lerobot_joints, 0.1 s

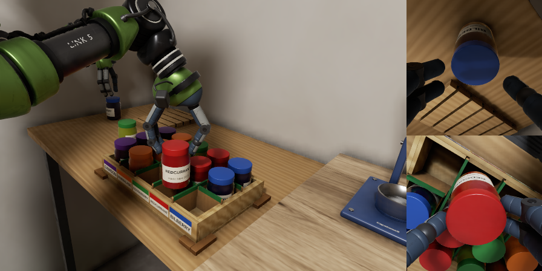R joints -15 -26 133 -37 -90 -116, 322 -226 153, 0 0 -100, -58 81 0, 47, tips 0 -32 144, 12 32 146, -12 32 146. L joints 24 2 102 -3 -63 -160, 520 398 119, 11 -13 -99, 77 64 0, 56, tips 0 37 146, 12 -36 147, -12 -37 147. Torso joints 785. Base. Camera -4 -600 380, 68 63 -38, 70 -72 5
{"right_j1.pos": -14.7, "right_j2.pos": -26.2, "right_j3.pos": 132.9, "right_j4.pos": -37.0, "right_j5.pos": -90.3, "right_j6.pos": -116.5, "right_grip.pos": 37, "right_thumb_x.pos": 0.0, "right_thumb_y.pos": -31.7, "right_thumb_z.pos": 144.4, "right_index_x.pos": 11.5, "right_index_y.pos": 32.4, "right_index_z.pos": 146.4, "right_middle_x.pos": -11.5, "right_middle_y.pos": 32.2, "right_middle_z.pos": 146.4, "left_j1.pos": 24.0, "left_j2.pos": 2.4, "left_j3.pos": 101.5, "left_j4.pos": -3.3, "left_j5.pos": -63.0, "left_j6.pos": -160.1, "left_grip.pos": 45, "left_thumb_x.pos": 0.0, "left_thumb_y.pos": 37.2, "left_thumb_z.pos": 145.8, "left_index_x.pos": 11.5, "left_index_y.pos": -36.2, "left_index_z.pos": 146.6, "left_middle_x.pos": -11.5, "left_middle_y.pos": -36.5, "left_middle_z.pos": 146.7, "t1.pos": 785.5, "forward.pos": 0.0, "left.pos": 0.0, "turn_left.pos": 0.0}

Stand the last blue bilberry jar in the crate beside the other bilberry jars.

{"right_j1.pos": -14.8, "right_j2.pos": -26.2, "right_j3.pos": 131.5, "right_j4.pos": -37.0, "right_j5.pos": -89.1, "right_j6.pos": -115.5, "right_grip.pos": 26, "right_thumb_x.pos": 0.0, "right_thumb_y.pos": -4.6, "right_thumb_z.pos": 135.4, "right_index_x.pos": 11.5, "right_index_y.pos": 7.5, "right_index_z.pos": 139.4, "right_middle_x.pos": -11.5, "right_middle_y.pos": 8.2, "right_middle_z.pos": 140.2, "left_j1.pos": 23.9, "left_j2.pos": 2.2, "left_j3.pos": 99.2, "left_j4.pos": -3.4, "left_j5.pos": -60.6, "left_j6.pos": -159.8, "left_grip.pos": 49, "left_thumb_x.pos": 0.0, "left_thumb_y.pos": 40.2, "left_thumb_z.pos": 145.8, "left_index_x.pos": 11.5, "left_index_y.pos": -39.1, "left_index_z.pos": 146.6, "left_middle_x.pos": -11.5, "left_middle_y.pos": -39.4, "left_middle_z.pos": 146.7, "t1.pos": 785.5, "forward.pos": 0.0, "left.pos": 0.1, "turn_left.pos": 0.0}
